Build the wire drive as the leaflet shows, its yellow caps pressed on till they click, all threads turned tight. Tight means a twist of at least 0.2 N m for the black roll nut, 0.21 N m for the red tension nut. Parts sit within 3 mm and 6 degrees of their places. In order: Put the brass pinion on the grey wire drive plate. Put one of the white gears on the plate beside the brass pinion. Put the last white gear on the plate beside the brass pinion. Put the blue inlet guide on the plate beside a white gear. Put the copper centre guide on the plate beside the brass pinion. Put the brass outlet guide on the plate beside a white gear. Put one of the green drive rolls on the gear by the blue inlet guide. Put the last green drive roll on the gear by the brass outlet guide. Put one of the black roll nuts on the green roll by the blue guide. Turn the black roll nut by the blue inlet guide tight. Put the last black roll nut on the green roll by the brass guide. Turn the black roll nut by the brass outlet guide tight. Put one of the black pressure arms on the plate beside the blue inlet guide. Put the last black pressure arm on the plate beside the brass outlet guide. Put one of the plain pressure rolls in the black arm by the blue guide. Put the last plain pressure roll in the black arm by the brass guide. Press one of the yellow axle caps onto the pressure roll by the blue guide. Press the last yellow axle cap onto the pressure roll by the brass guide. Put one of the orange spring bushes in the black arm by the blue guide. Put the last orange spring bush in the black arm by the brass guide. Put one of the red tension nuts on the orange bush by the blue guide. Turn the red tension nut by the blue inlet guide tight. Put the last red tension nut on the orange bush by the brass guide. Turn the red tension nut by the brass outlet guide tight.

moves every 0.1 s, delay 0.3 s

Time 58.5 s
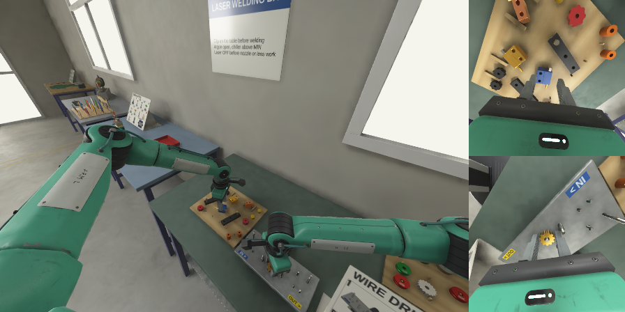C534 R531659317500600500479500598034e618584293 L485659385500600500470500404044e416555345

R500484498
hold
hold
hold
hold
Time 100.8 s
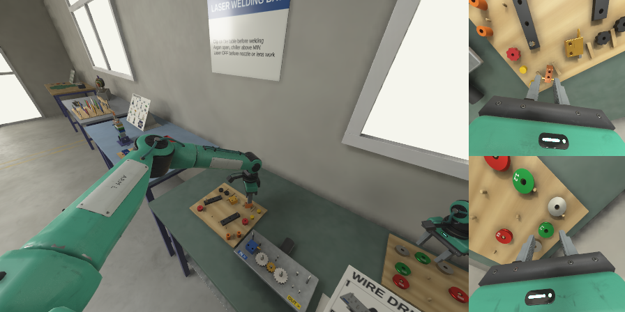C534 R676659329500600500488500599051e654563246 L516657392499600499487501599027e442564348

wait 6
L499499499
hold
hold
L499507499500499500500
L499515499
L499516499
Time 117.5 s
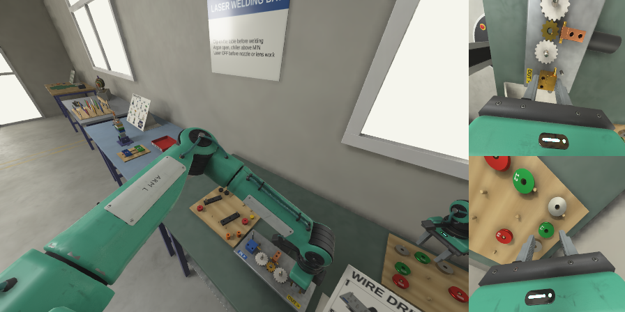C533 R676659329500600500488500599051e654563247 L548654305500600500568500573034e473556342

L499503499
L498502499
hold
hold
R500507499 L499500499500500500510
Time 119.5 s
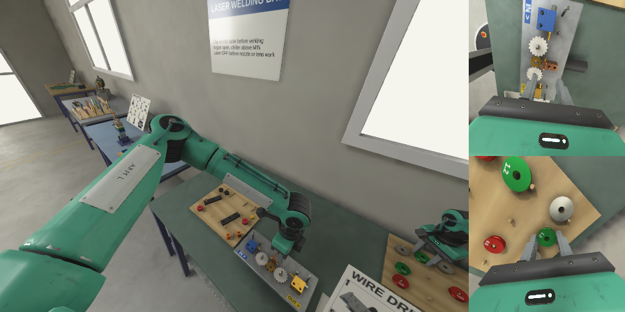C534 R677669329500600500487500599039e652569250 L537643324501600500567499574039e457549346

R474477498500504500500 L472502542
R457482498500505500500 L472502543501499500500
R450487497500506500500e501488497 L473502544501499500500e480505500
R449490497500507500500e500489501 L473502544500499500500e481502499
R448492497500507500500e499493503 L474502543500499500500
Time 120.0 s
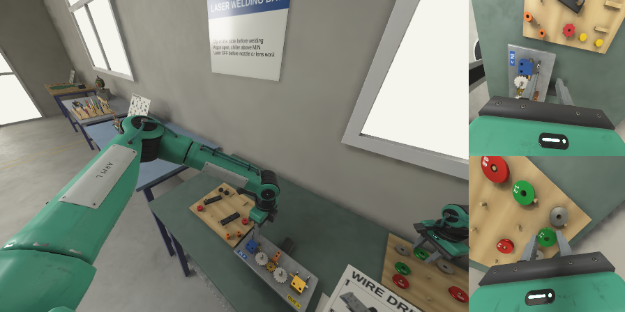C533 R669662328500600500492500600039e654564246 L523644348500600500566500575039e439550347

R447493497500506501500e497494508 L474502542501499500497
R447492497500506501500e496493511 L473502542501499500500
R448492497500507500500e496495511 L472502543
R448492497500507500500 L473501543501499500500
R447493497500506500500 L473502542
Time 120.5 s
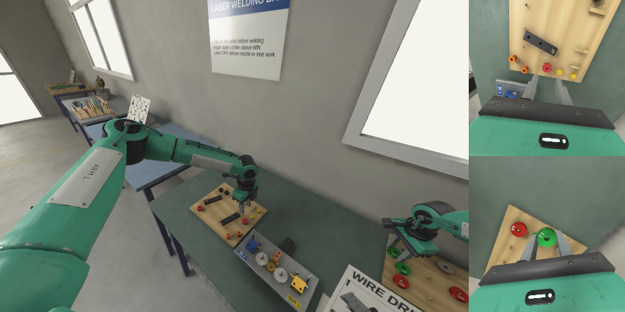C534 R641657327500600500504500600039e654558245 L509645372500600500565500576036e428551347

R448492498500506500500 L474502543500499500500
R448492497500507501500 L474502543
R448493497499507501500e488495525 L473502543501499500500e504511501
R448492497500506500500e485494529 L473502542501498500500e508513502
R448492497500506500500e485496528 L475505541e515516502
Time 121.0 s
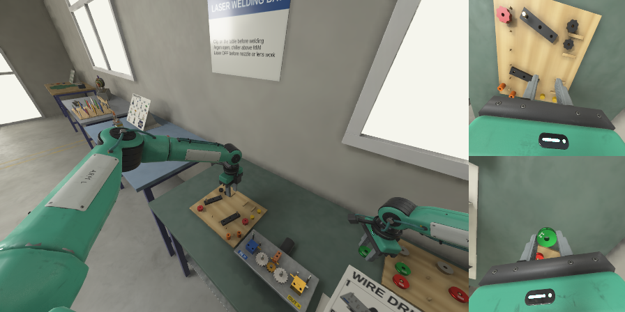C534 R613654326501600501517499599039e652556252 L495647397500600499563501577036e423557346

R448492497500507500500e483498529 L478511536501499500500e520519502
R448493497500507501500e480499531 L486518524
R448493497500506501500e479499531 L493523510
R449492497500506500500e476499532 L497519502
R448492496500506500500e474499532 L500511499
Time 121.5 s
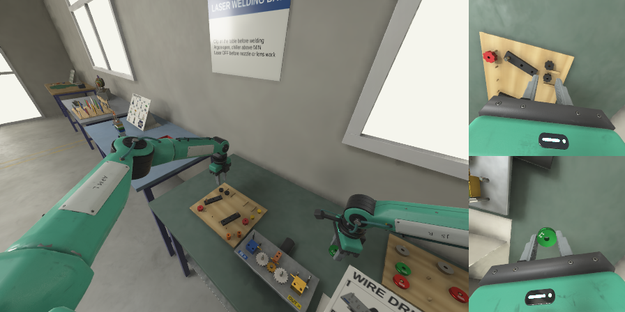C534 R584650325501600500530500595039e645554265 L481651418500600499561500579036e428565347

R448492496500507500500e471501532 L500505498
R449492497500507500500e470500531
R449493497500506501500e467500530
R449493497500506501500
R450493497500506500500
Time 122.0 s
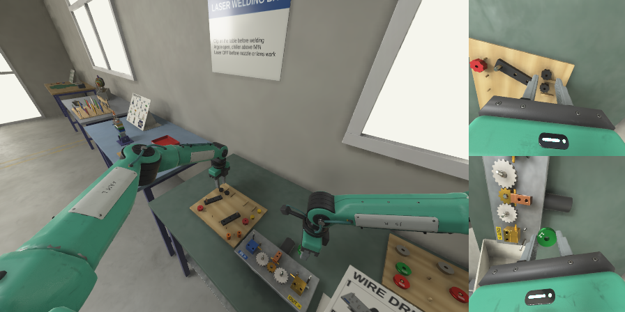C534 R556646324501600500542500591039e632552283 L481659420500600500562500579036e431570347

R453494497500506500500
R462500497501505500500 L500499498
R474507498501504500500
R487510498
R497509499
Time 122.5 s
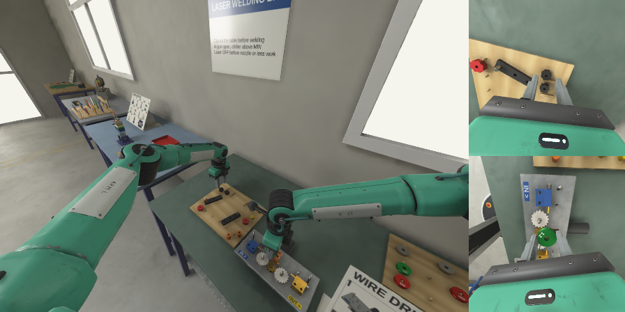C534 R529643323501600500552500585039e613552298 L481659420500600500562500579036e432570347

R501505499500500501500
hold
hold
hold
hold
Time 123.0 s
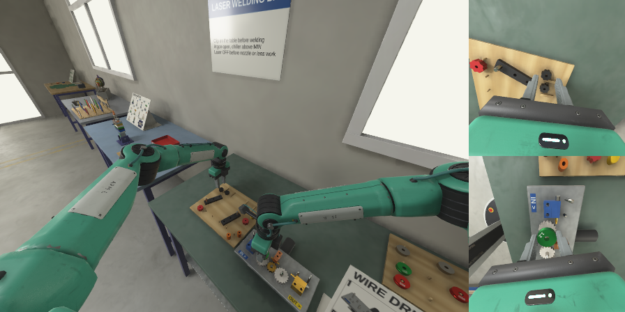C534 R524648323500600500554500584039e606556302 L481659420500600500562500579036e431570347

hold
R502499498 L501498498
R502500498 L502498498
hold
R501499499
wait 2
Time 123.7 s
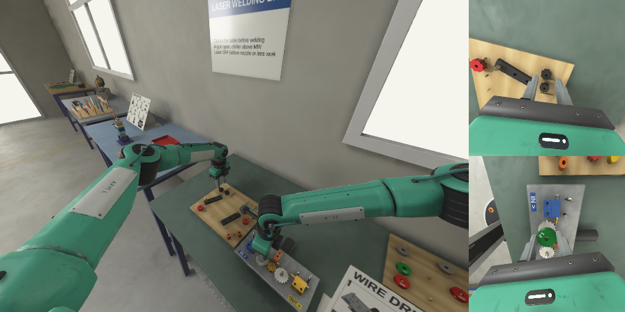C534 R524648323500600500554500584039e607556302 L481658420500600500562500579036e432570347

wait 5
R500501499
R501502499
R501503499
R501504499
R500505498
R500504498
